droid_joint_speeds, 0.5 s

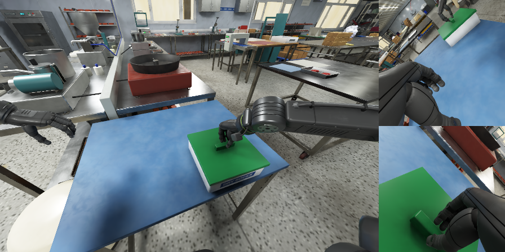R joints 125 68 -118 135 73 -60 55, 439 -196 909, 0 0 -100, 95 30 0, 17, tips 13 17 105, 16 48 106, 3 46 106, -10 41 101, -23 42 92. L joints 116 72 -108 81 138 -80 -69, 493 360 962, 3 -13 -99, -23 96 -14, 55, tips 13 -5 105, 18 -73 105, 3 -73 105, -11 -73 102, -23 -75 92. Torso joints 578. Base. Camera 137 -13 1258, 76 -12 -64, -16 -99 0

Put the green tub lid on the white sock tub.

[-0.05, 0.00, -0.02, 0.02, -0.09, 0.01, 0.06, 0.58, -0.001, -0.002, -0.002, 0.001, 0.026, -0.002, 0.000, 0.027, -0.002, -0.001, 0.041, 0.002, -0.001, 0.035, 0.000, 0.00, 0.00, 0.00, 0.00, 0.00, 0.00, 0.00, 0.31, 0.000, 0.000, 0.000, 0.000, 0.000, 0.000, 0.000, 0.000, 0.000, 0.000, 0.000, 0.000, 0.000, 0.000, 0.000, 0.000, 0.000, 0.000, 0.000]
